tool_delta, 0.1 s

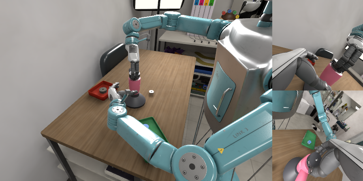R -6 361 638, -1 100 0, 1 0 -100, 46, tips 15 15 124, 23 76 125, 6 76 125. L -48 409 577, 53 22 82, 84 0 -55, 94, tips 15 7 124, 21 -101 125, 4 -102 125. Base. Camera 541, 0 59 81, 100 0 0

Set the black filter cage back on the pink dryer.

R500500504500500500485t501513498i500493499m500493498 L500500500500500500501t500501500i500500500m500500500
